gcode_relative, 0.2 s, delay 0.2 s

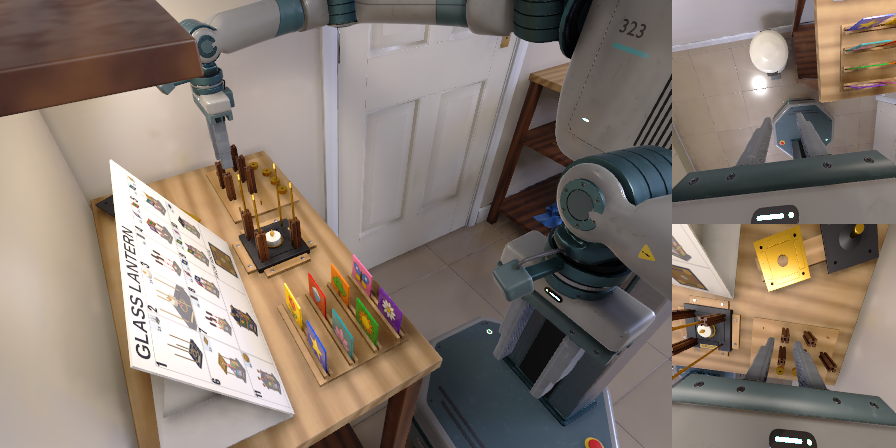R 597 -573 128, 0 1 -100, 7 -100 -1, 36. L 407 140 178, 0 0 -100, 6 -100 0, 46. Base. Camera 719 265 630, -33 -67 -66, -90 45 -1

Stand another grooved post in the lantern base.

T1 G91 G1 X0.0 Y-0.3 Z-0.9
